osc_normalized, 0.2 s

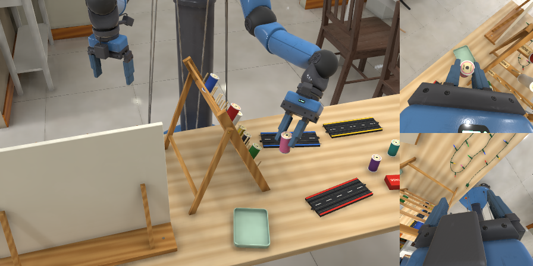R 610 48 347, 0 0 -100, 0 -100 0, 94. L 602 553 256, 68 -21 -71, -29 -96 0, 29. Base. Camera 1460 650 985, -71 -28 -65, -37 93 0

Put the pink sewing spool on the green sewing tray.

[0.000, 0.000, 0.000, 0.000, 0.000, 0.000, -1.00, 0.000, 0.000, 0.000, 0.000, 0.000, 0.000, 0.59, -0.068, 0.256, -0.112]
